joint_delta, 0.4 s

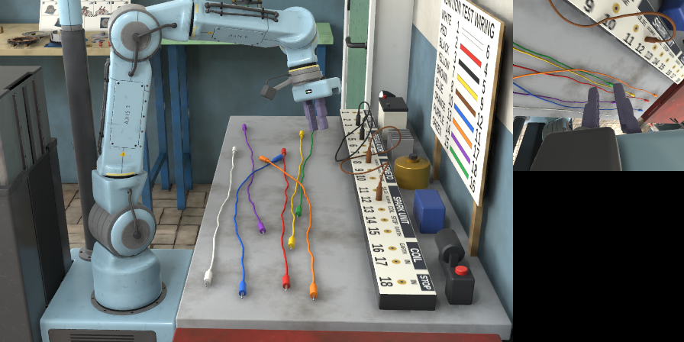R joints -40 3 -25 97 -43 87 -49, 467 59 143, 21 -26 -94, 65 -68 33, 20. Torso joints 276. Base. Camera 412 -1302 597, -5 92 -38, 100 4 -1

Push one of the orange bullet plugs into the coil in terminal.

R573495456519447516282500
